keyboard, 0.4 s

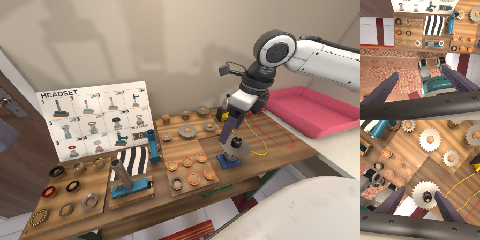R 175 305 301, -6 100 5, 70 0 72, 88. L -244 90 52, 0 100 0, 89 0 46, 128. Base. Camera 474, 0 64 77, 100 0 0

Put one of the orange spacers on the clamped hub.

R> a43 f14 k2 e15 l1 x36
